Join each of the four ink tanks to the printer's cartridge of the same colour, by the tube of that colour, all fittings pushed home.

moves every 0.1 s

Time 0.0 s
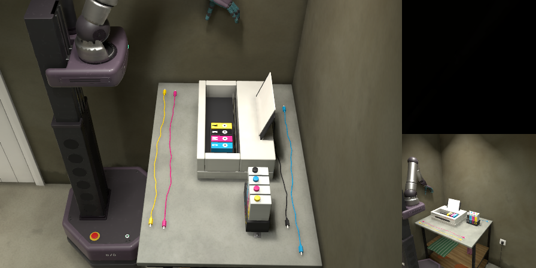C547 R517768666500600500600500501096t515488623i521606624m504606625r487607622l472604602e439657618

R499499499
Rm500498500
Ri498500500m500481499r500489501l500498501
Ri496500500m500456485r500458494l502476507
Ri495500500m502444462r502436467l506446496
Rm502458456r503448447l507438468
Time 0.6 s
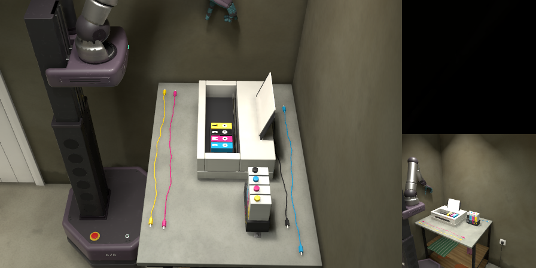C547 R517768666500600500600500501076t515488623i517605624m505553600r488551604l476564606e439657618

Ri498500500m502482468r502476456l504462454
Rm501496486l502488462
Rm500499494l500500484
Rt500501500i500499500m500500496r500501495l501500494
R499500495t500511501i500489501m500500497
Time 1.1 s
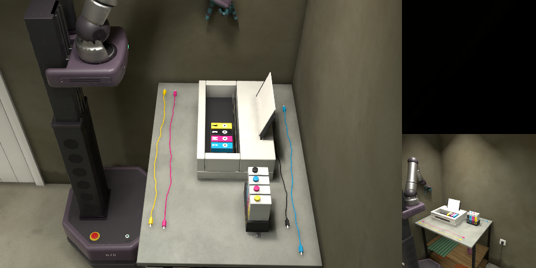C547 R517768666500600500600500501070t515489623i516604624m506544575r490540568l479539560e439657618

R499502490t500514501i500488501
R500506479501500500500t500514499i499485495r500500499
R501510468502500500500t500511493i500486488
R502515455503500500500t500513485i500486483
R503518445503501500500t500511485i501489488
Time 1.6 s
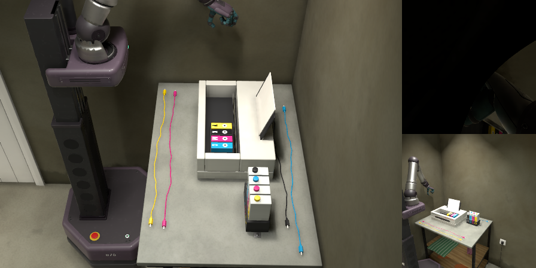C547 R518773653500600502600500501034t516512614i516579611m506544575r490540566l479539559e439657616

R503517446503501500500t501511489i501490494e500500499
R502514456t501512495i501490499e499501505
R501511467502500499500t501508498i501494500e498502512
R499511470501500500500t501503499i501496500e497505522
R499512468502500501500i500499500e495510538
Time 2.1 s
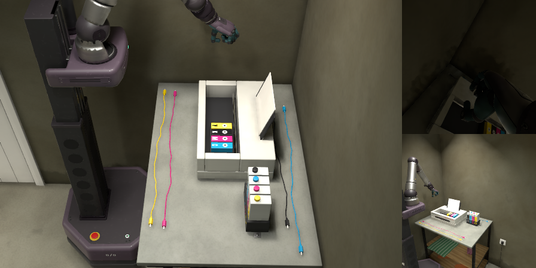C547 R519779635500600505600500501017t517524606i517568608m506544575r490540566l479539559e439657618

R501514457e500518545
R504516446503501499500t500503500e512522536
R505518437503501498500t499501500i500497499m500500499r500500499e526522517
R505519434503501498500t500505499i501494498m500500497r500500497l500501498e536521499
R505521434503501499500t500501499i500498499m500500499r500500499l500501500e541522489
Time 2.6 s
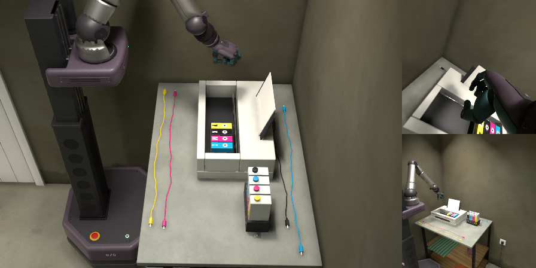C547 R521788610500600509600500500013t517526606i518564607m506544573r490540565l479539558e446666630

R504522436503501500500t501501500i500502500m500500501r500500501l500500501
R503522436503501500500t500500501
R503521436503500500500r500500501
R503521435504500500500
R503521437
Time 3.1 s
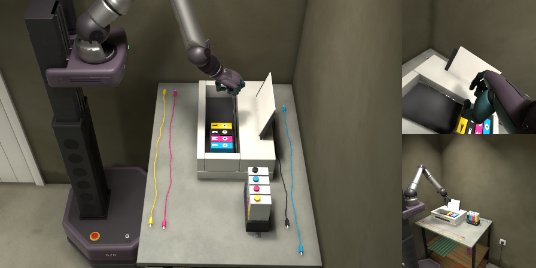C547 R523798582500599514600500500014t517527607i518567607m506544574r490540566l479539560e465677619

R502520443503501500500
R502516452
R501511465502501499500
R500507478
R499504489
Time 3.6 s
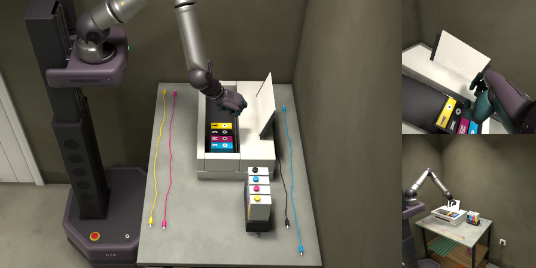C547 R524804565500598518600500498014t517527607i518567607m506544574r490540566l479539560e476686606

hold
R499499499500500500500
R499499500
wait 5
B500499500
B500494500
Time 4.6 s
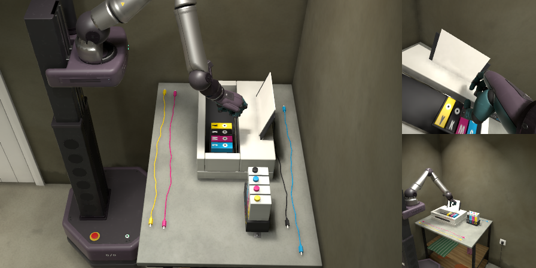C547 R524804564500598517600500498014t517527607i518567607m506544574r490540566l479539560e476687605

R498499499 B501486500
B501476500
B501466500
B501457500
B502450500
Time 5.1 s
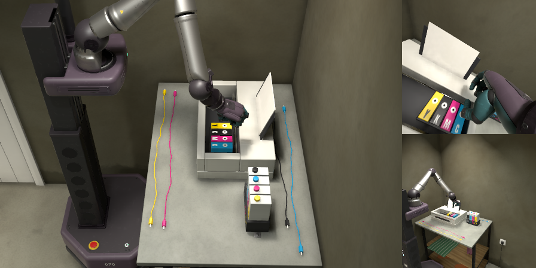C547 R524804549500598517600500498014t517527607i518567607m506544574r490540566l479539560e477687590

B502444500
B502439500
B502435500
B503433500
B503432500
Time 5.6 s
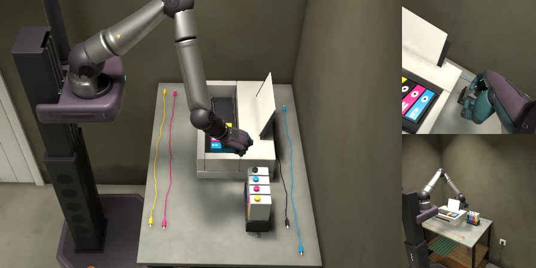C547 R526804519500598517600500498014t517527607i518567607m506544574r490540566l479539560e478687556

B502433500
B502435500
B502439500
B502444500
B502450500
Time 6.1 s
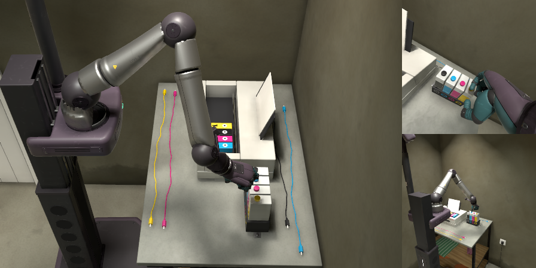C547 R528804480500598518600500498014t517527607i518567607m506544574r490540566l479539560e480687521

B502457500
B501465500
B501474500
R499499502 B501483500
hold
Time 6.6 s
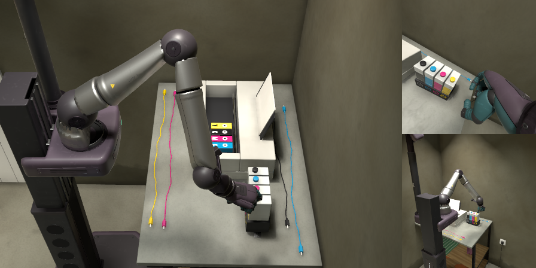C547 R529804463500598518600500498014t517527607i518567607m506544574r490540566l479539560e481687504

hold
hold
hold
hold
R499500499
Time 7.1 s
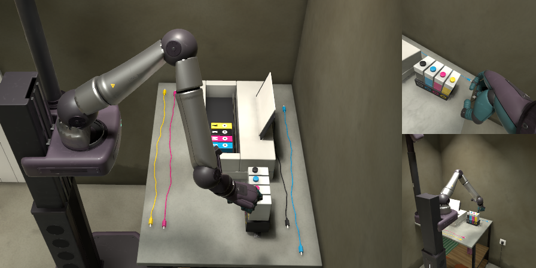C547 R529804463500598517600500499014t517527607i518567607m506544574r490540566l479539560e481687504

R499504500e500505500
R499512500e500513500
R499521500e501522500
R499526500e501526500
R499526500e501526500
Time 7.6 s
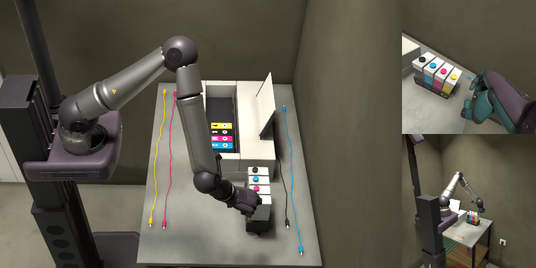C547 R529811463500598517600500499014t517527607i518567607m506544574r490540566l479539560e481693504

R499520499e499522500
R499511499
hold
hold
hold
hold
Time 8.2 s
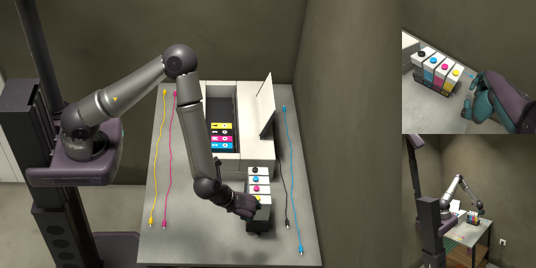C547 R529816463500598517600500498014t517527607i518567607m506544574r490540566l479539560e481699504

hold
R500501500
R503503499500499501500
R508507498
R514512496500498502500
R521516495501497503500e510516488
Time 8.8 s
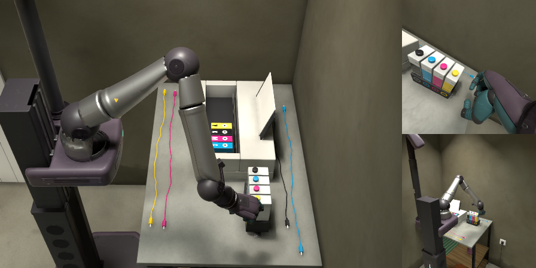C547 R531818463499598517600501500014t517527607i518567607m506544574r490540566l479539560e483701503

R526520494501497504500e512521483
R530524493501497504500e513524481
R533528492500497504500e515530479
R536530491500497503500e515534476
R538531490500498503500e513535474
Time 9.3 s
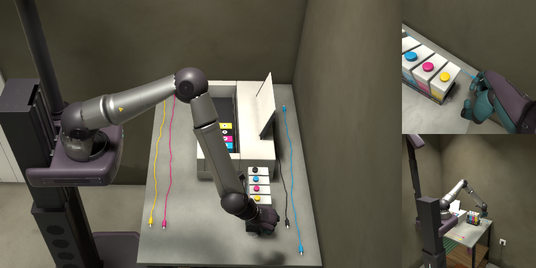C547 R546830459491598518600508505014t517527607i518567607m506544574r490540566l479539560e489713494

R539532489e511537472
R540531488e509539470
R539529487e506540470
R538526485499501498500e504541471
R536522484499503497500e502540471
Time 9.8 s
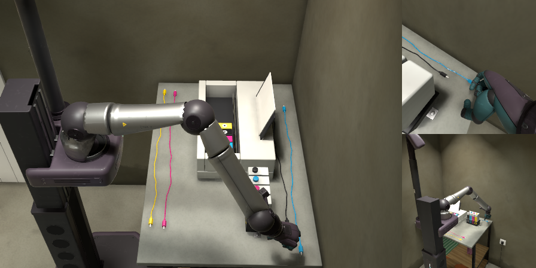C547 R562843455489598518599510506014t517527607i518567607m506544574r490540566l479539560e493731481

R533518482499504495500e500538472
R529514482499505495500e498534474
R525511482499505495500e496530477
R521507483499505495500e496527480
R516505484500504495500e495524484
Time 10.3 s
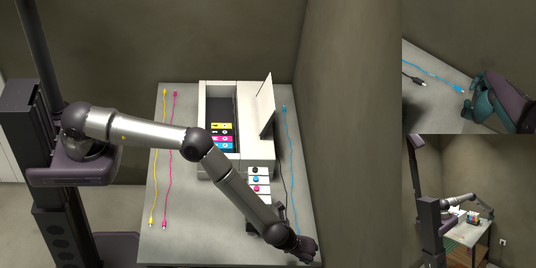C547 R577851446496598518600504499014t517527607i518567607m506544574r490540566l479539560e492745470

R512503487500504496500e496519489
R507501491500503497500e496511492
hold
R501499499
hold
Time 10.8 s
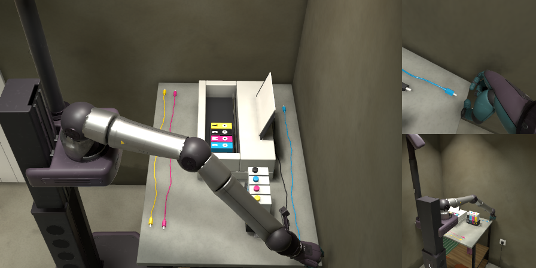C547 R581852442500598518600500495014t517527607i518567607m506544574r490540566l479539560e491750466

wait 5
R498498501
hold
hold
hold
hold
R498500500499500500500
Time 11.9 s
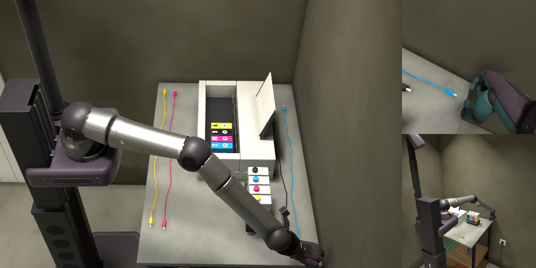C547 R581852442500598518600500495014t517527607i518567607m506544574r490540566l479539560e491750466

hold
hold
R499500501500500499500
hold
hold
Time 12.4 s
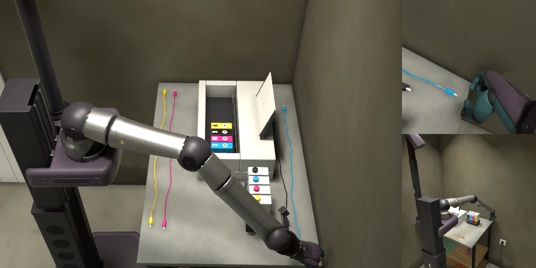C547 R581852442501599517600500495014t517527607i518567607m506544574r490540566l479539560e491749466

hold
hold
R499501504
R498503509
R498508517500499500500
R498512523
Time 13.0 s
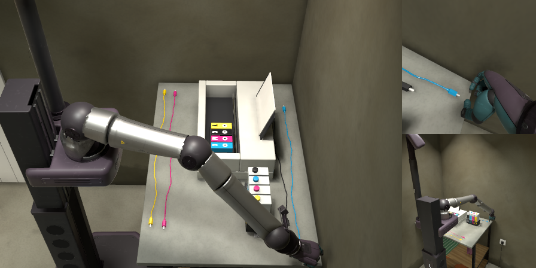C547 R581853445501599517600500496014t517527607i518567607m506544574r490540566l479539560e491749467

R498516525
R498517522
R498515514
R498512507
R499508502
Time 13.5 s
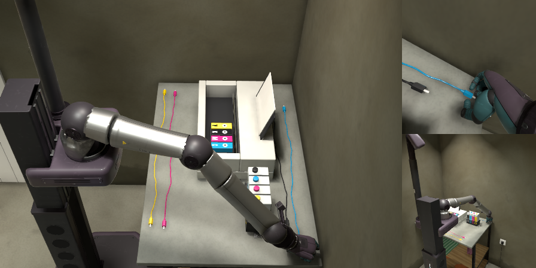C547 R581861453501599517600500496014t517527607i518567607m506544574r490540566l479539560e492753470

R499505501
hold
hold
Rt500505500i500496500
hold
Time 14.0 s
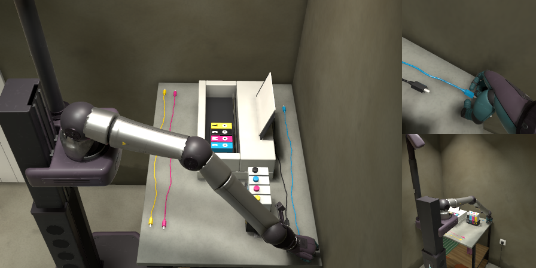C547 R581861453501599517600500496012t517528606i518566607m506544574r490540566l479539560e492754470

Ri500496500
Ri500496501
Ri500496501
Ri500496501
Rt500502500i500495500
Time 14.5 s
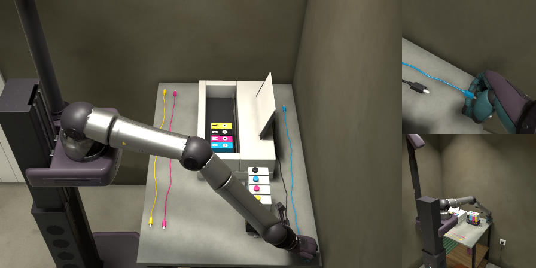C547 R581861453501599517600499496005t517532606i518560608m506544574r490540566l479539560e492754470

R497502500t500503500i500495500
Rt500500501i500499500
Rt500501499i500498499m500500499r500500499l500500499
Rt501504498i501496497m500500497r500500497l501500497
Rt501505498i501495497
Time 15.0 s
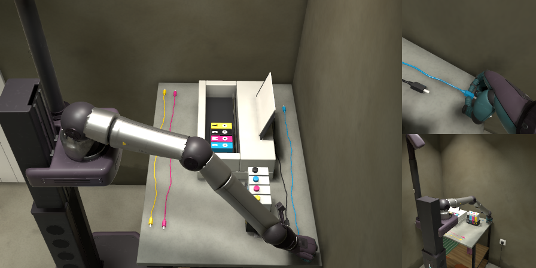C547 R581862453501599517600500496003t518533605i518559607m506544572r490540564l479539558e492754470

Rm500500497r500500497
Rt500505499i501494499m500500497r500500497l501500497
Rm500500497
Rm500500497r500500497
Ri501495498m500500497r500500497l500500498
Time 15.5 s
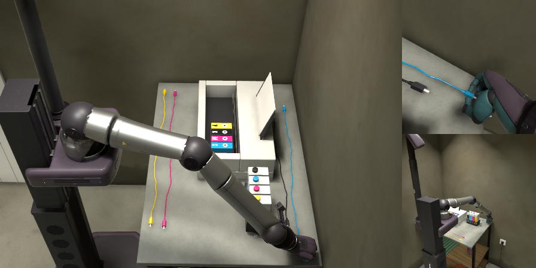C547 R581861453501599517600500496002t518534606i519558607m506544568r490540561l479539554e492754470

hold
Rt501507497i501493497m500500497r500501498l500501498
R498501500t501514492i502487492m500501498l500501499
R498499500t503521487i504481487m500501498
R498496500r500501499l500501499
